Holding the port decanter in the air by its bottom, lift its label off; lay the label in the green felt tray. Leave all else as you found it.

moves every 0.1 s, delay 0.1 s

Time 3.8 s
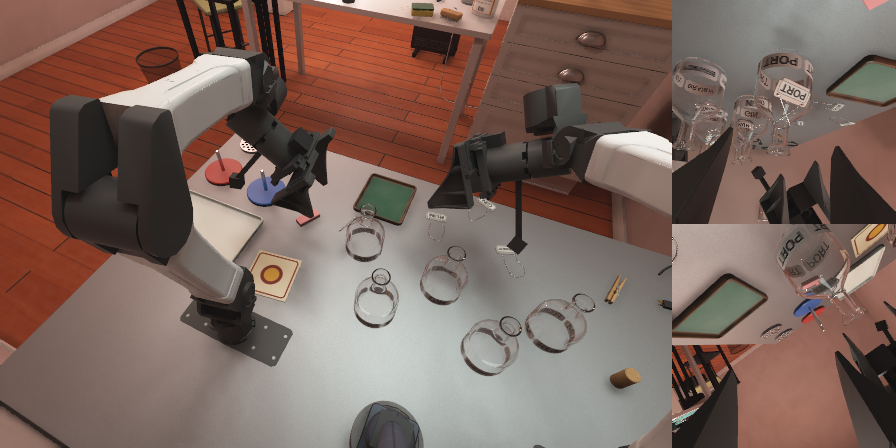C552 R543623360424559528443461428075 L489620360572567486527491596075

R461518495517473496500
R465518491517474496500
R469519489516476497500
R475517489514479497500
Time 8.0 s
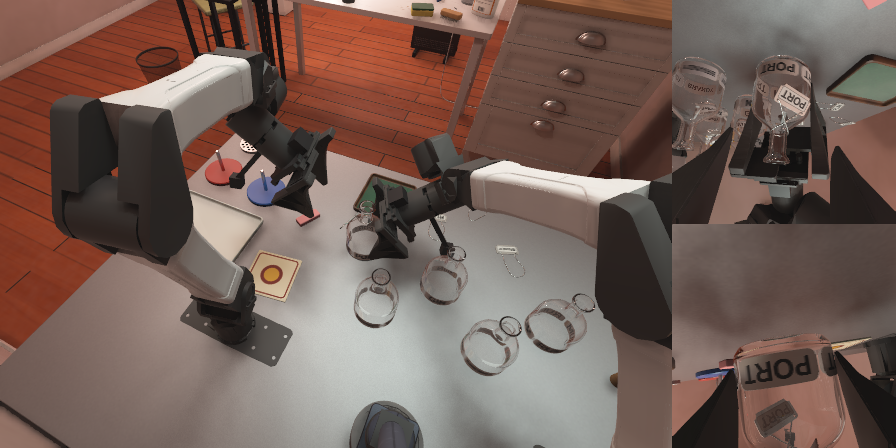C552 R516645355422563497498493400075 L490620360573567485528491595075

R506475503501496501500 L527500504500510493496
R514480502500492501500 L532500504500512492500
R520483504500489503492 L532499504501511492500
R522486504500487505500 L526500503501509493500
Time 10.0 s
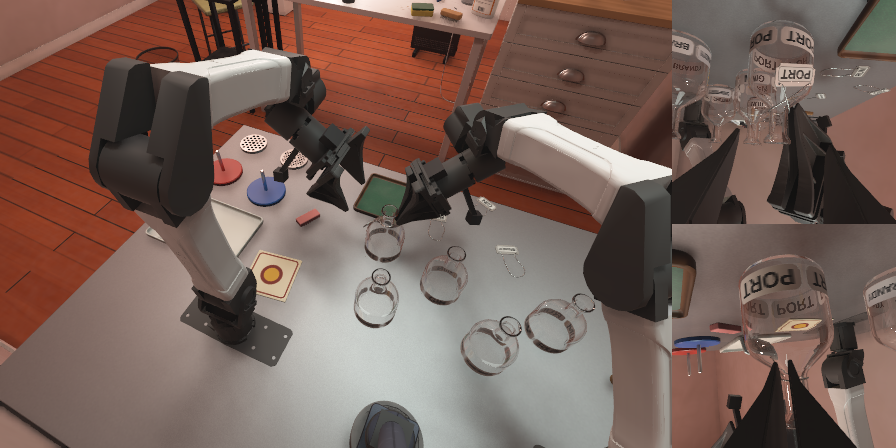C552 R529633357421557480521495402007 L506620362577556469545486588065

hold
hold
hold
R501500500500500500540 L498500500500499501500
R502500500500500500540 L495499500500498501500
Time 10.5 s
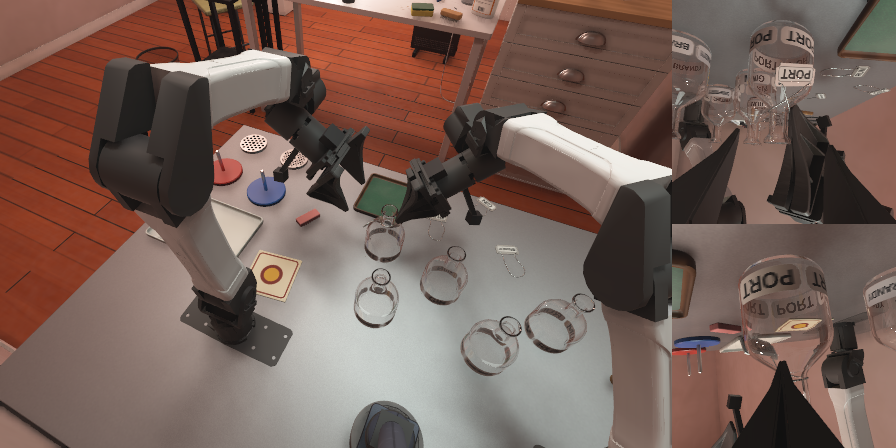C552 R529633358421557480521495402003 L505620362577556470545486588065

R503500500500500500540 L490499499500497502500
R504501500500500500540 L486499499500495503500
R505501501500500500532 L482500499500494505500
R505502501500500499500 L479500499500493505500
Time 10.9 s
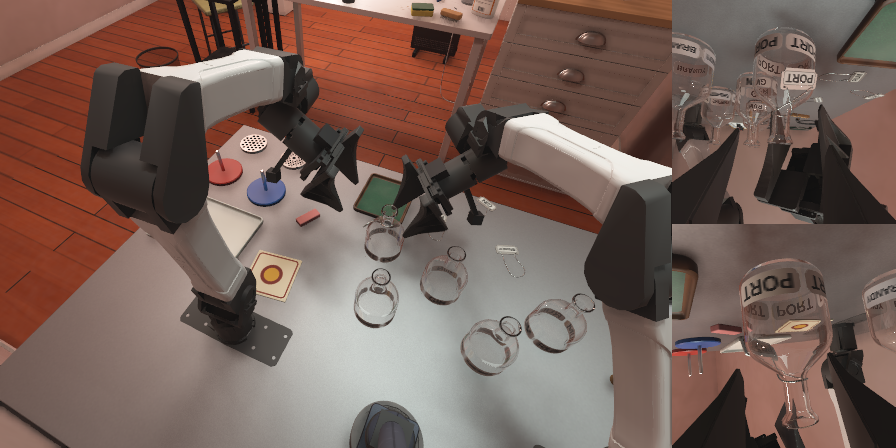C552 R530634358421557480521495402075 L501619361576559474540488591065

R506506500 L478500498500492506500
R507511499499500498500 L478500496500492506500
R506517499498499497500 L480500496500492505500
R504520500498498497500 L482501495499493504500
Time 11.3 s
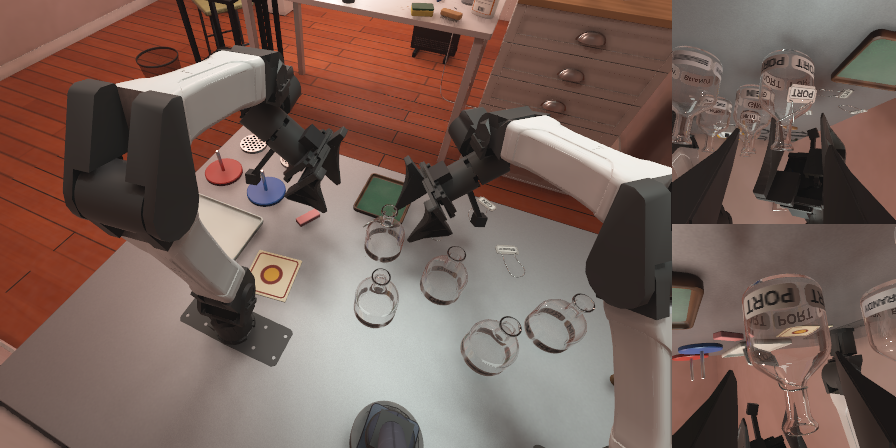C552 R532637358422559479521494402075 L493619360574565482532490594065

R503522500499498498500 L487500496499495503500
R502521500500498499500 L491500497500497503500
R501516500500498499500 L495500499
R501511501
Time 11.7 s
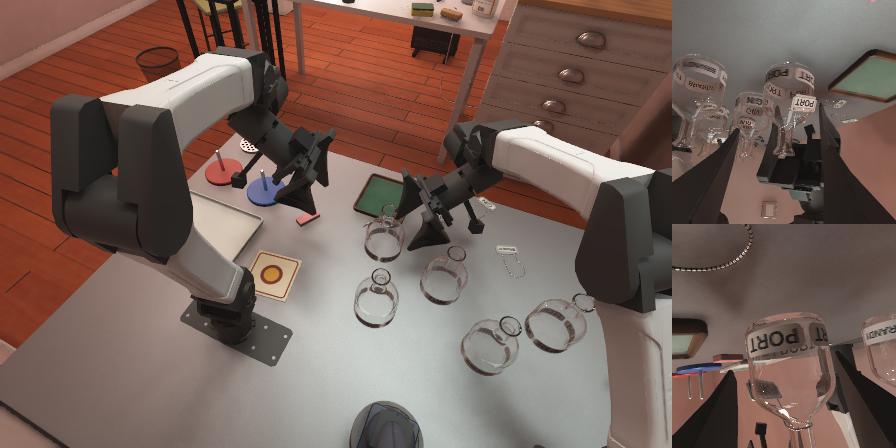C552 R533644357424560476524492403075 L489619360573567485528491596065

R501507501500499500500 L499501499499499500500
R500503500500499500500
R500501500
hold
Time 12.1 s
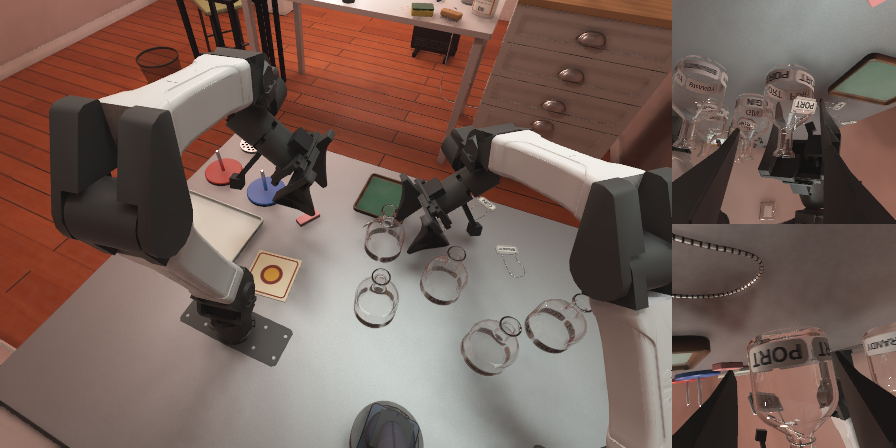C552 R533646358424560476525492403075 L489619359573567485527491596065

R500501500
R499502500
R497503499
R494504498500499499500
R491505497
R489504496
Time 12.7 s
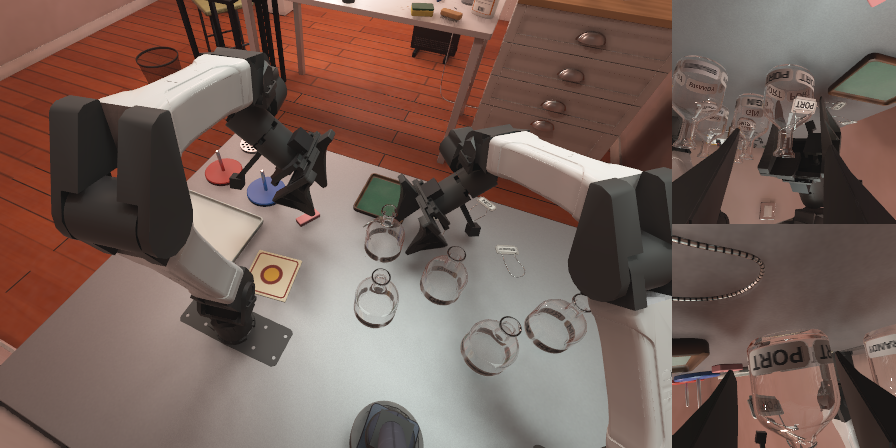C552 R531646357425561475526492404075 L489619359573567485527491596065

R489504496500500499500
R489502496
R491501497
R493501498
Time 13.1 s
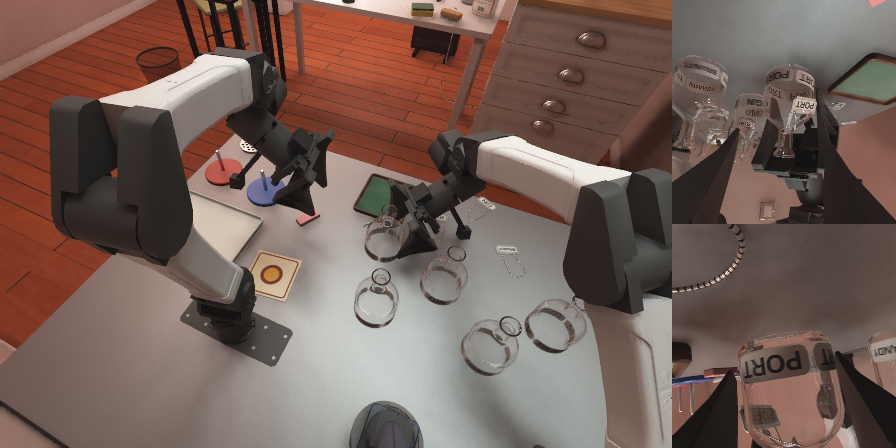C552 R527648356425561475526492404075 L489619359573567485527491596065

R495501499
R497500499
hold
hold
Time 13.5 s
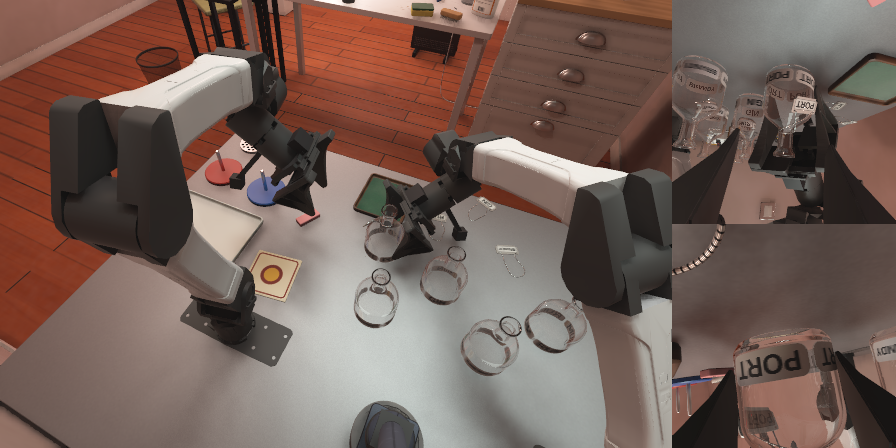C552 R525648355425561475526492404075 L489619359573567485527491596065

hold
R500500501500500499492
hold
R500499501
hold
